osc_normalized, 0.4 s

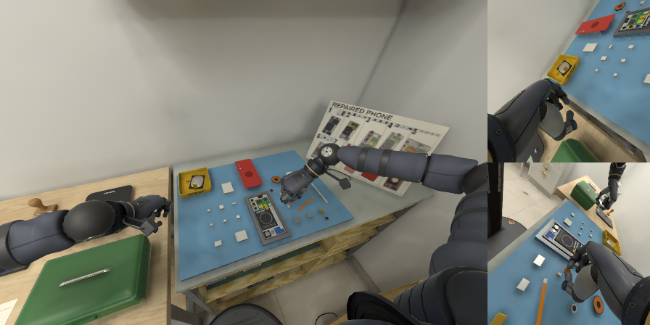R 430 -275 929, 0 5 -100, -9 99 5, 0, tips 17 35 106, 19 56 108, 7 44 67, -10 41 59, -22 40 54. L 440 168 968, 0 0 -100, -90 43 0, 6, tips 18 -32 106, 18 -61 108, 7 -43 74, -10 -40 66, -21 -39 59. Base. Camera 131 -20 1456, 71 -18 -68, -24 -97 0

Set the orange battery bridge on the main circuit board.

[0.013, 0.043, 0.012, 0.002, 0.006, -0.007, 1.00, 0.000, 0.000, 0.000, 0.000, 0.000, 0.000, 0.000, 0.000, 0.000, 0.000, 0.000, 0.000, 0.000, 0.000, 0.000, 0.000, 0.000, 0.000, 0.000, 0.000, 0.000, 0.87, 0.000, 0.000, 0.000, 0.000, 0.000, 0.000, 0.000, 0.000, 0.000, 0.000, 0.000, 0.000, 0.000, 0.000, 0.000, 0.000, 0.000, 0.000]
